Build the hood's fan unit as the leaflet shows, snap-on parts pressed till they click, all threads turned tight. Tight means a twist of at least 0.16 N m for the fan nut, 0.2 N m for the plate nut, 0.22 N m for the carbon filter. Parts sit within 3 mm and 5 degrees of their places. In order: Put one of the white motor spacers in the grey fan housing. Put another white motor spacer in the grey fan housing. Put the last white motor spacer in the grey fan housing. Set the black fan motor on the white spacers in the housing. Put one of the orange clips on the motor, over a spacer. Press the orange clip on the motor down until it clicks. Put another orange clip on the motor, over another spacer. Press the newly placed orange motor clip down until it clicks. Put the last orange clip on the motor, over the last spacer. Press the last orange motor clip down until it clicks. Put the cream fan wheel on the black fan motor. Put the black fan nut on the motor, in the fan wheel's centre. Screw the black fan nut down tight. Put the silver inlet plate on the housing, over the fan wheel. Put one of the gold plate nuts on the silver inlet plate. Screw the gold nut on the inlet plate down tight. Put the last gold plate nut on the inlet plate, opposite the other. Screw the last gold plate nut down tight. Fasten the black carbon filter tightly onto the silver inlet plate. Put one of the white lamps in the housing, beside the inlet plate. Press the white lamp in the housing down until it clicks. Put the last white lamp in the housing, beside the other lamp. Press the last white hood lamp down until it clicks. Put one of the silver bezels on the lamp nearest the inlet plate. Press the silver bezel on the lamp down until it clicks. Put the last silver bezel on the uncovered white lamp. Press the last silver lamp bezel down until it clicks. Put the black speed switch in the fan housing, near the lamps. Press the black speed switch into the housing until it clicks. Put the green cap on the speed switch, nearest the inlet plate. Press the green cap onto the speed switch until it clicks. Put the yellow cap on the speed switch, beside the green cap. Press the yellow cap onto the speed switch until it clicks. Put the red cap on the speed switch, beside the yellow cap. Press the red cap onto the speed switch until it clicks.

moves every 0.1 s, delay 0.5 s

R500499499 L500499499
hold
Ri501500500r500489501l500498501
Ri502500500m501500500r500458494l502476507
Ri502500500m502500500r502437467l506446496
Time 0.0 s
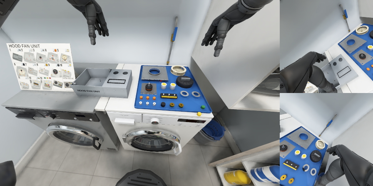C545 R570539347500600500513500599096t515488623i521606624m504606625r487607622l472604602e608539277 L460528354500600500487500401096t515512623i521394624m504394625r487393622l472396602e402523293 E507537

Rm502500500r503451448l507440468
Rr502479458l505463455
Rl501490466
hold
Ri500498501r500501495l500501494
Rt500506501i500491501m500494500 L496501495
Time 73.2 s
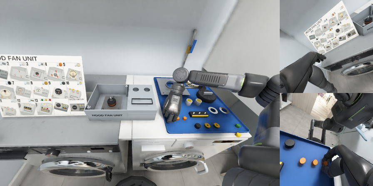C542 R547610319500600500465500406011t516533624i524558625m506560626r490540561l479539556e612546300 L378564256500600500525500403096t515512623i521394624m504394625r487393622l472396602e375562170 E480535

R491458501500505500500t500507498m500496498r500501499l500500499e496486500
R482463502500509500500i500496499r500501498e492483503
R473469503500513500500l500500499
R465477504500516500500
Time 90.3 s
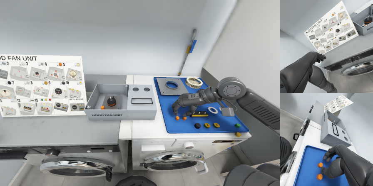C542 R557601319500600500406500535023t515528625i524566625m506566626r490540565l479539560e632573261 L378564256500600500525500403096t515512623i521394624m504394625r487393622l472396602e374562170 E480535

R498515501
R499516501
R499515501
R500511501t500504500i500497500m500496500
R500507501t500506500i500495500m500494500e501496498
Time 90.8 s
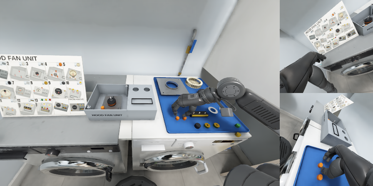C542 R556603319500600500406500535023t515528625i524566625m506566626r490540565l479539560e632573260 L378564256500600500525500403096t515512623i521394624m504394625r487393622l472396602e375562170 E480535

R500504501t500506500i500495500m500494500
Rt500506500i500495500m500494500
Rt500500499i500495500m500499499
R500500500t500502499i500499500m500498499
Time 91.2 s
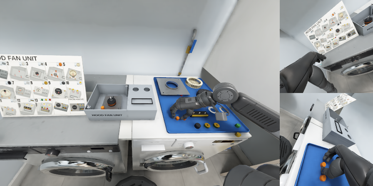C542 R556609319500600500406500535021t515529625i524565625m506565626r490540565l479539560e632573259 L378564256500600500525500403096t515512623i521394624m504394625r487393622l472396602e374562170 E480535

Rt500507498i499498499m500496498l500500499
Rt501510498r500500497l500500497
Rt500508498
Rr500500497l501500497
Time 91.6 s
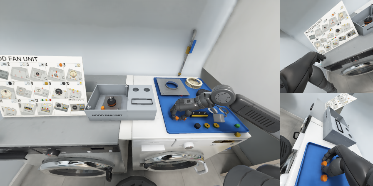C542 R556610320500600500406500535012t515533625i524559626m506560626r490540565l479539560e633572259 L378564256500600500525500403096t515512623i521394624m504394625r487393622l472396602e375562170 E480535

Rt500506498r500501498l501501498
Rr500501498
R500495501
R500487501
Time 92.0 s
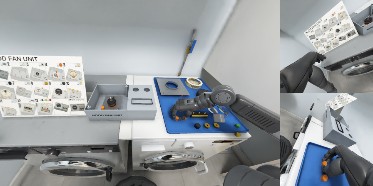C542 R556610320500600500406500535011t515534625i524560626m506560626r490540563l478539557e633572259 L378564256500600500525500403096t515512623i521394624m504394625r487393622l472396602e375562170 E480535

R498478501
R494471502500499500500
R486469503500497500500
R476470504500495500500
R465472505499493500500
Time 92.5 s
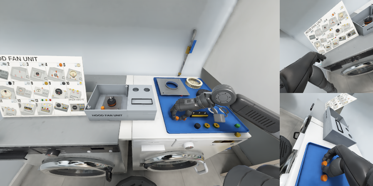C542 R556608320500600500406500535011t515534624i524560625m506560626r490540561l479540555e633572259 L378564256500600500525500403096t515512623i521394624m504394625r487393622l472396602e375562170 E480535

R457471507499492500500
R451470508500491500500
R448470508500491500500
R447473507500490501500t500507498i499497499r500501499l500500499e468452542
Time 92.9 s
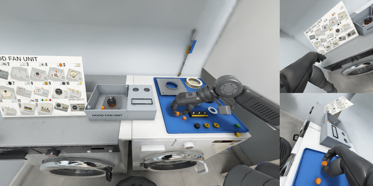C542 R549596321500600501405500531011t515534624i524560625m506560626r490540561l479540555e632566266 L378564256500600500525500403096t515512623i521394624m504394625r487393622l472396602e374562170 E480535

R446477508500490501500t500508498m500495498r500501498l500500498
R445484509500490501500i499496499
R442492508500489501500r500501498l500501498
R442500508500489501500e450476536
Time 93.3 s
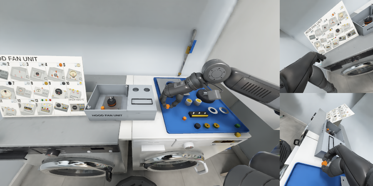C542 R533586323501600500402501521011t515534624i524560625m506560626r490540561l479540555e624550284 L378564256500600500525500403096t515512623i521394624m504394625r487393622l472396602e375562170 E480535

R441506509500489501500i500497499e447481534
R444511509500490500500
R445515508501490501500
R451517507501491501500
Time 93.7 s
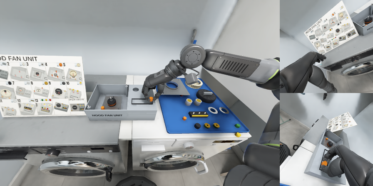C542 R512579326500600500400500507011t515534624i523559625m506560626r490542559l478541553e608534300 L378564256500600500525500403096t515512623i521394624m504394625r487393622l472396602e375562170 E480535

R461519506500492501500
R473522505500494501500e469509514
R483528503
R491528502501499501500
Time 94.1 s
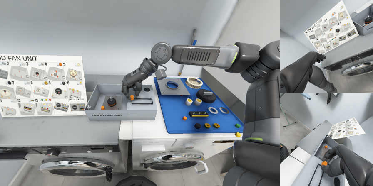C542 R490583329501600499400501493011t515534624i524559625m506560626r490542558l478541552e587529312 L378564256500600500525500403096t515512623i521394624m504394625r487393622l472396602e375562170 E480535

R497525500t501506498i499498499m500496498
R501518500l500499501
R502513499m500496499r500500501
R502509500t500506499
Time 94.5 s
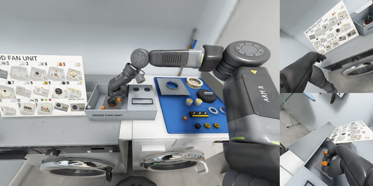C542 R477591331500600499401500484011t515534624i524559625m506560626r490542558l478541552e575532318 L378564256500600500525500403096t515512623i521394624m504394625r487393622l472396602e375562170 E480535

R501505500
R501502500
R501500500
hold
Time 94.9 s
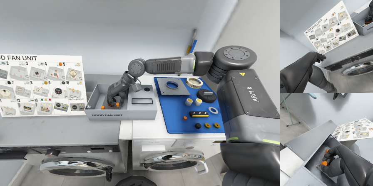C542 R476600331500600500401500484011t516533624i523559625m506559626r490542558l478541553e573536320 L378564256500600500525500403096t515512623i521394624m504394625r487393622l472396602e375562170 E480535

hold
hold
hold
hold
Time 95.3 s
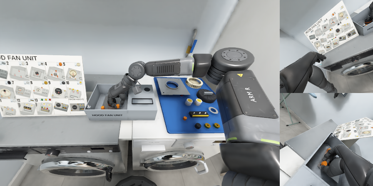C542 R476601331500600500401500484012t515533625i523559625m506559626r490542559l478540553e573537320 L378564256500600500525500403096t515512623i521394624m504394625r487393622l472396602e375562170 E480535

hold
R502499499
hold
R502499499
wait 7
R501500500
R501501500
R501503500
R501504499
R501503499
hold
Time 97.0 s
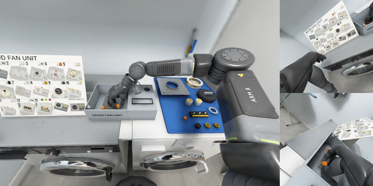C542 R476601331500600500401500484012t515533625i523559625m506559626r490542559l478540553e573537320 L378564256500600500525500403096t515512623i521394624m504394625r487393622l472396602e375562170 E480535

hold
hold
R501502500t500511497i500497499m499494497
R501505500t500510497m500495497
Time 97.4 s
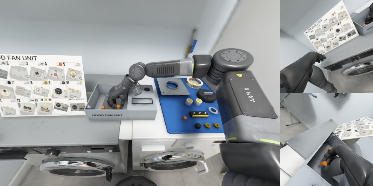C542 R476603331500600500401500484012t515533625i523559625m506559626r490542559l478540553e573537320 L378564256500600500525500403096t515512623i521394624m504394625r487393622l472396602e375562170 E480535

R501505500t500503499i500499499m500498499
Rt500499500i500501500m500501500
Rt500498500i499502500m500502500
Rt500498500i499502500m500502500
Rt500497500i500503500m500503500
Rt500496500i500504500m500504500
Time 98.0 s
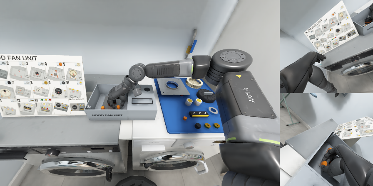C542 R476604331500600500401500484011t515534625i524559625m506559626r490542559l478540553e573538321 L378564256500600500525500403096t515512623i521394624m504394625r487393622l472396602e375562170 E480535

Rt500497500i500502501r500500502l500500502
Rt500499500r500498503l501498503
Rr500498504l501498503
R501498499t500501500r500498503l501499503
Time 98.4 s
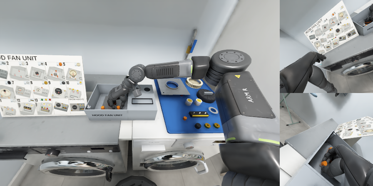C542 R476605331500600500401500484016t515531625i523561625m506562626r490542559l478540553e573538321 L378564256500600500525500403096t515512623i521394624m504394625r487393622l472396602e375562170 E480535

R501494499r500500502e499495499
R501490499t500504500i500496500m500496500r500500503l500501503e499492499 Le500498498
R500489499t500507500i500494500m500494500
R499492499i500493500m500494500l500500501
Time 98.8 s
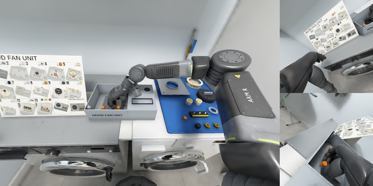C542 R476605331500600500401500484022t515528625i523564626m506565626r490541561l478539556e573538321 L378564256500600500525500403096t515512623i521394624m504394625r487393622l472396602e375562170 E480535

Rt500506499i500493499m500494499
R500498500t500506499i500493499m500494499 L501499500
Rt500505500i500494500m500495500
Rm500495500
